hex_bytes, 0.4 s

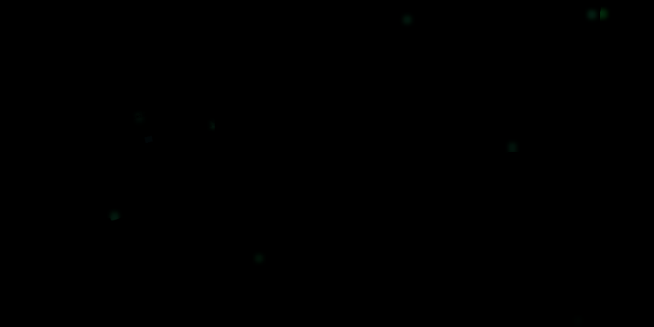R 456 782 890, 0 100 0, -87 0 -49, 80. L -289 527 708, -46 -34 82, -87 0 -49, 0. Camera 2100, -1 56 83, 100 1 0

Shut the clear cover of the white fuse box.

8047FE7FF8008008000007F27FB7F8800800800FFF
